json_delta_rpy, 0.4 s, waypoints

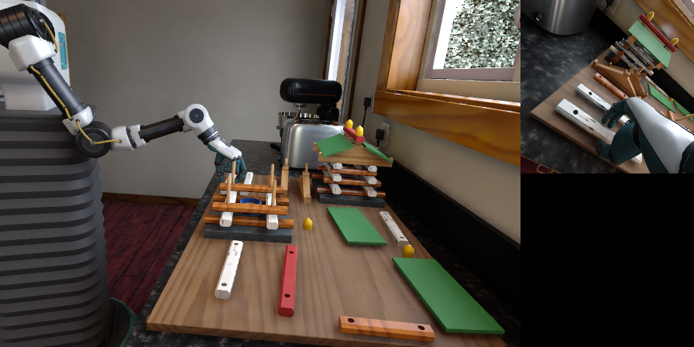R 567 -247 33, 1 -1 -100, 94 -34 2, 32, tips 15 23 125, 24 70 125, 6 70 125, -10 40 66, -21 39 59. Base. Camera 329 -1282 366, 30 91 -28, 95 -29 6

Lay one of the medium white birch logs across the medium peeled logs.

{"arm": {"position": {"x": 1.0, "y": -0.3, "z": -2.7}, "rotation": {"roll": -0.3, "pitch": -0.4, "yaw": 0.3}, "grip": 0.32, "thumb": {"thumb_x": 0.0, "thumb_y": 3.0, "thumb_z": 0.0}, "index": {"index_x": 0.0, "index_y": -1.5, "index_z": 0.5}, "middle": {"middle_x": 0.0, "middle_y": -2.5, "middle_z": 0.0}, "ring": {"ring_x": 0.0, "ring_y": -0.1, "ring_z": 0.0}, "little": {"little_x": 0.2, "little_y": -0.1, "little_z": -0.6}}}
